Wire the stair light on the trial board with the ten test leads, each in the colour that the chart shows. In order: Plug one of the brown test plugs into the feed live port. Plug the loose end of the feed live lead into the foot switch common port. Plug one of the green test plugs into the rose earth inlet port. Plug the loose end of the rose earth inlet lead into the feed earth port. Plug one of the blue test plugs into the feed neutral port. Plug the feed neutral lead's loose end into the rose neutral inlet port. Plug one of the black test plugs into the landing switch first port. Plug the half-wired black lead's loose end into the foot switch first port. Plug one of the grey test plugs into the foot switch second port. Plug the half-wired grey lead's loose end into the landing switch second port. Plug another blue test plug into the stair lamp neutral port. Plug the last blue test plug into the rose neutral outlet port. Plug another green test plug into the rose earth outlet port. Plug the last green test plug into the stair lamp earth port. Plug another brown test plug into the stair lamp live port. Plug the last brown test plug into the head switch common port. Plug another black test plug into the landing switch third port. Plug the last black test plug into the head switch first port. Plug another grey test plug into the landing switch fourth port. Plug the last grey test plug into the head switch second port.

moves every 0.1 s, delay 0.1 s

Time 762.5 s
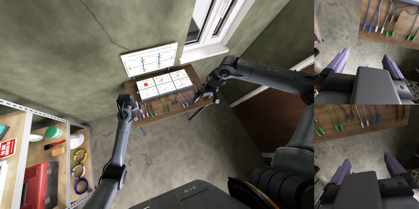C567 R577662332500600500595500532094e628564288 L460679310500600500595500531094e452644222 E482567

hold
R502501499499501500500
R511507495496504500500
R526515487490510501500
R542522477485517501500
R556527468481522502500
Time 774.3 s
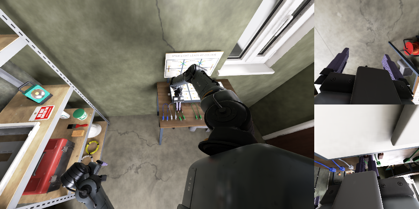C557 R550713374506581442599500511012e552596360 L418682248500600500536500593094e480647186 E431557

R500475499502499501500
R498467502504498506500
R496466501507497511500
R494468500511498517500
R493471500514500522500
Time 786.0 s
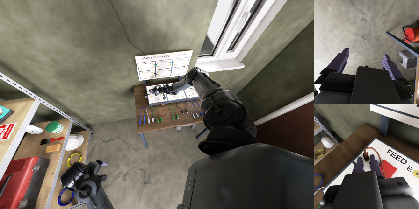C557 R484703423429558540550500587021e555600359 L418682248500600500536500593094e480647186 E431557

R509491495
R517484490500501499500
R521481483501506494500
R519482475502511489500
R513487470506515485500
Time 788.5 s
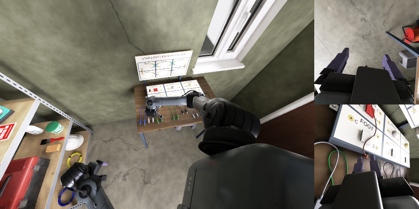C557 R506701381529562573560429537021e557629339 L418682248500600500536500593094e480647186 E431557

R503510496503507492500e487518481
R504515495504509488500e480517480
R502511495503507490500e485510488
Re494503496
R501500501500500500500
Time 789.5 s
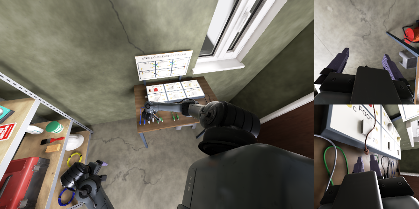C557 R507706380545554571553420527021e550636332 L418682248500600500536500593094e480647186 E431557

R507510514508501507500
R509510517507501506500
R508509514504501504500
R506507510
R505505507
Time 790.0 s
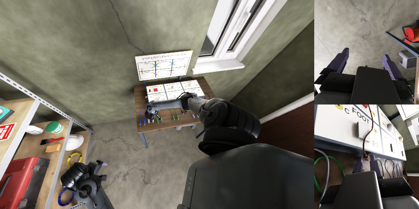C557 R511711387542550576560422519021e549628340 L418682248500600500536500593094e480647186 E431557

R503503504500500500500
hold
R501501501500500500480
hold
hold
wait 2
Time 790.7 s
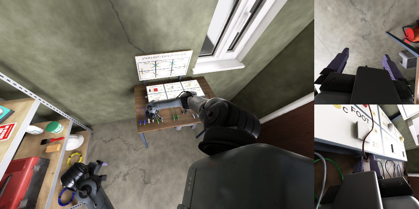C557 R512711387542550575560422519018e549627341 L418682248500600500536500593094e480647186 E431557

hold
hold
hold
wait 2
R499489500500500501500
R498476500500500502500
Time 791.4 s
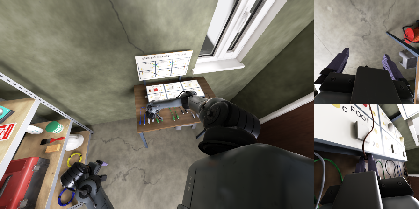C557 R511708387541551576561423519012e550628341 L418682248500600500536500593094e480647186 E431557

R495469503500498507500
R491466505500496513500
R486466507500494519500
R482470507499492523500
R479475507498492525500
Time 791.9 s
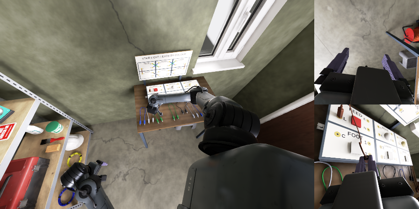C557 R504691390515561578580446527012e564616349 L418682248500600500536500593094e480647186 E431557

R478480508497494526500
R477488510496496527500
R476495512496497527500
R474502516498498526500
R474507521499498524500
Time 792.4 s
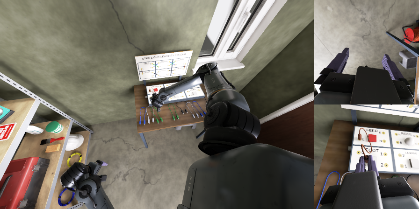C557 R491687397480563575594490533012e569592359 L418682248500600500536500593094e480647186 E431557

R480513524500498516500
R487517524501499507500
R492519517
R496518509
R500511503
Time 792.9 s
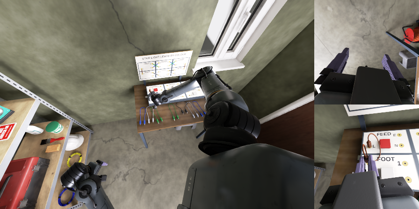C557 R485696406472561575594500535012e566600357 L418682248500600500536500593094e480647186 E431557

hold
hold
R500500501
R500501500
R500505500
R500508499
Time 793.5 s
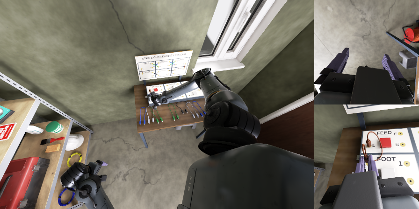C557 R486697406472561575594500535012e565601357 L418682248500600500536500593094e480647186 E431557

R500509499500500501500
R500508500
R500506500
hold
hold
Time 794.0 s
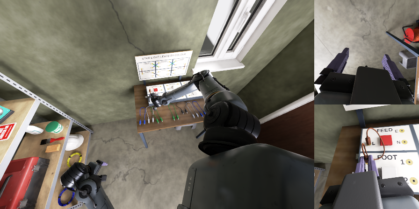C557 R486700406472560575594501534012e565603356 L418682248500600500536500593094e480647186 E431557

hold
hold
R500508500
R500512500
R499513500
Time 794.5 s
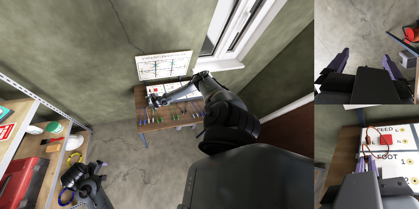C557 R486701406472560575594501534012e564604356 L418682248500600500536500593094e480647186 E431557

R499516500
hold
hold
R500507500498499499500
R500504500
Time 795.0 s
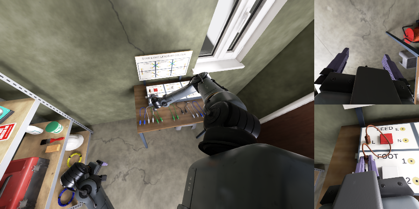C557 R486702406472559576594501534012e564605355 L418682249500600500536500593094e480647186 E431557

R499503500
hold
hold
R499503499499500499510
R499503499499500499509
hold
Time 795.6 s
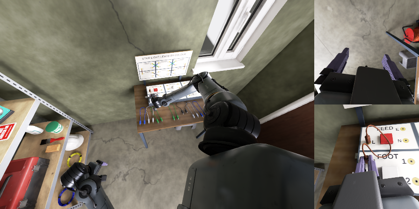C557 R486702406472559576594500534012e564605355 L418682248500600500536500593094e480647186 E431557

hold
hold
R500499501
R502495496
R505487486
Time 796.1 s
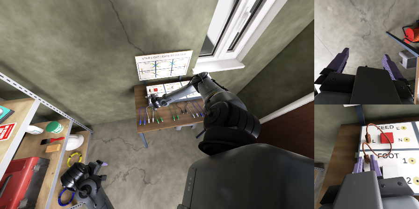C557 R486702405472560575594500535021e564605355 L418682248500600500536500593094e480647186 E431557

R509480478500499500507
R511478472499498500500
R514480468493498499500
R516483464484496497500
R518485467478495494500
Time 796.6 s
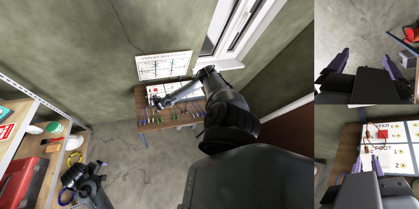C557 R492691389470569566592503539028e573589359 L418682248500600500536500593094e480647186 E431557

R519488473474496492500
R521492477473498490500
R523495478472499489500
R528496478472501488500
R532497479473502487500
